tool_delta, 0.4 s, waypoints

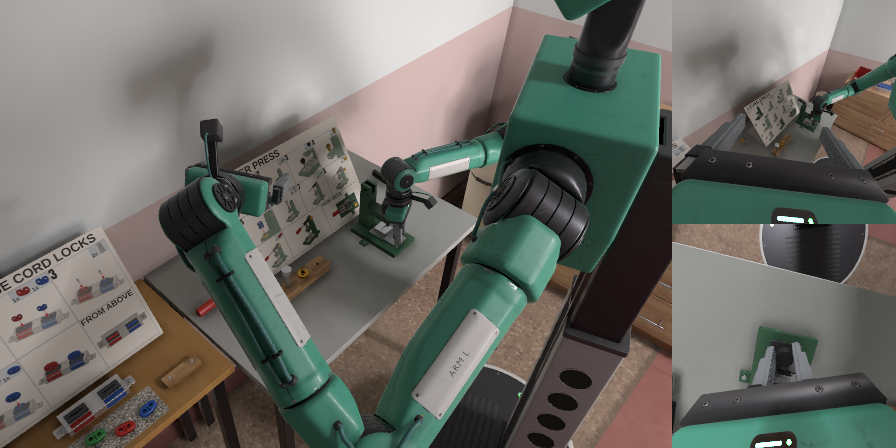R 187 1039 1084, 10 99 -4, -34 0 -94, 24. L -135 512 671, 13 39 91, 98 10 -19, 110. Base. Camera 1081, 0 68 74, 100 -1 0

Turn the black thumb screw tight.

R498504501489500599491 L500500500 B500500500
